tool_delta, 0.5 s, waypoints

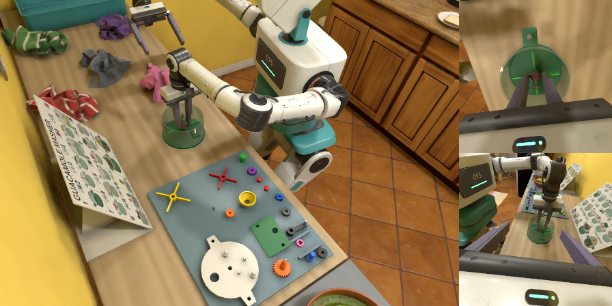R -199 652 1073, 49 43 -76, -84 0 -54, 128. L -121 831 868, 0 100 0, -82 0 -57, 32. Base. Camera 893, 4 75 66, 100 -6 0

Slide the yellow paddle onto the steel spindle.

R500499500 L521516386500501500512 B500500500
